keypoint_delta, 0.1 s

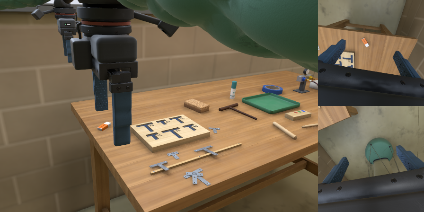R -67 157 339, 0 100 0, 41 0 -91, 110. L -303 173 867, 0 100 0, -41 0 91, 110. Camera 461, 1 37 93, 100 -3 0

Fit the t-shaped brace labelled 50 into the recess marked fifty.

R500500500 L500505501505499494496499503
